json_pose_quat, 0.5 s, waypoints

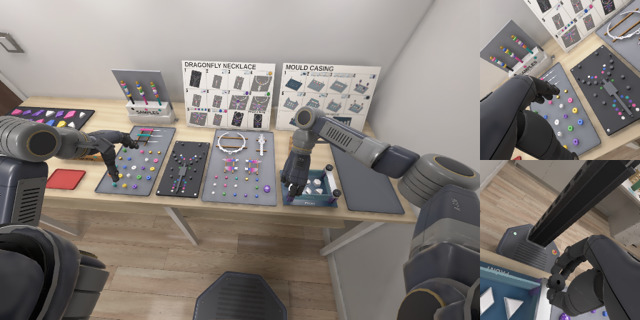R 434 -150 98, 0 0 -100, -98 20 0, 18, tips 15 30 124, 23 63 125, 6 64 125, -10 43 56, -22 42 51. L 404 369 230, 0 0 -100, -100 0 0, 96, tips 15 12 123, 21 -106 124, 4 -106 125, -13 -107 122, -28 -104 102. Base. Camera 108 8 663, 60 5 -80, 9 -100 0
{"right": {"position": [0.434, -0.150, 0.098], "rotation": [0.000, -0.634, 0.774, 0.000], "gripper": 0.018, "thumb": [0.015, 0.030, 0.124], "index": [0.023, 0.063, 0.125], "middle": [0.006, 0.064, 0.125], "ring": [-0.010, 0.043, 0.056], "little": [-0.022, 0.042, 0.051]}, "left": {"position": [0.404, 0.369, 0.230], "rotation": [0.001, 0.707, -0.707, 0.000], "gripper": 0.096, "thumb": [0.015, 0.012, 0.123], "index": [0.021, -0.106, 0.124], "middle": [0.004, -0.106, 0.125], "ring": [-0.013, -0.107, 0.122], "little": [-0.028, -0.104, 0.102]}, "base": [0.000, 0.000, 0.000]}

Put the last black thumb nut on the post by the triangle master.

{"right": {"position": [0.435, -0.151, 0.090], "rotation": [0.003, -0.630, 0.776, -0.002], "gripper": 0.004, "thumb": [0.016, 0.043, 0.121], "index": [0.022, 0.058, 0.123], "middle": [0.006, 0.058, 0.123], "ring": [-0.010, 0.044, 0.056], "little": [-0.021, 0.042, 0.051]}}
